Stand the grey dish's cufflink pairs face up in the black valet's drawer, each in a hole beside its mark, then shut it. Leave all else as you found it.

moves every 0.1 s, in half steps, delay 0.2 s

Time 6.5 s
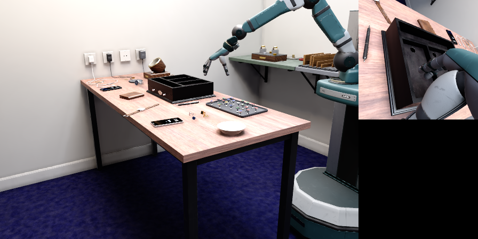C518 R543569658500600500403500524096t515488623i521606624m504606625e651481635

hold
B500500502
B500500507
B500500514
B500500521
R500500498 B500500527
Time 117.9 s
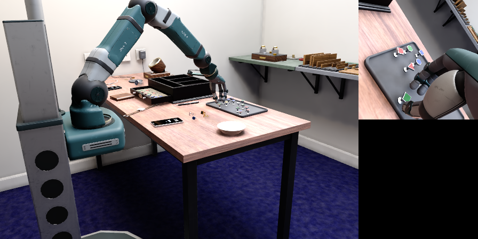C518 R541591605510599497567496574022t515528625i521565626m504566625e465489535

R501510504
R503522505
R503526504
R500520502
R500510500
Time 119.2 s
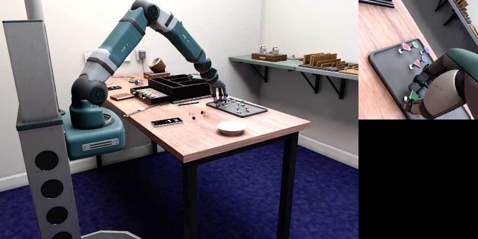C518 R541595606510599497567496574014t515531625i521560626m504560625e466492537

Rt500506498i499497499m500499499
Rm500500499
hold
Ri500498499
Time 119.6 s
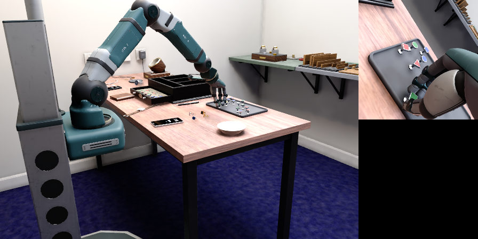C518 R541595606510599497567496574011t515531625i521557626m504558626e466492537

hold
hold
R500474500t500509498i500495498m500498499
R496446503t500510497
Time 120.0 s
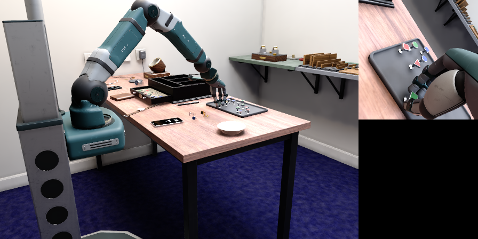C518 R541595606510599497567496574012t515531625i521558626m504558625e466492537

R477432505502498500500t501509498
R451440510500494500500
R424462518500488500500t501506499i499496499
R405486524500486500500
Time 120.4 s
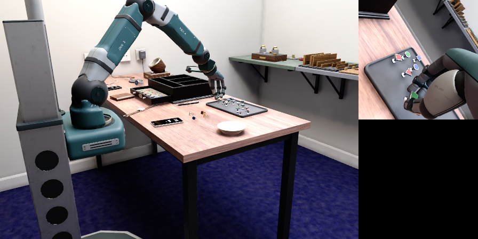C518 R538585607510599498566495575010t515533625i522558626m504559625e463487534

R397498525500484502500
R395500526500484502500t501507498i500495498
R393502526500482502500t501508498
R393502526500482502500t501509498i500494498m500497499
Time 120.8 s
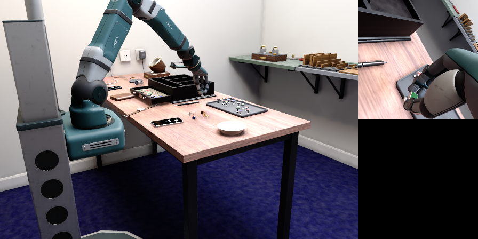C518 R518582612510600499557495582011t515533625i521558626m504559625e453481532

R393500526500482502500
R393498526500480502500
R394500530500480502500t502508498
R396500538500480502500
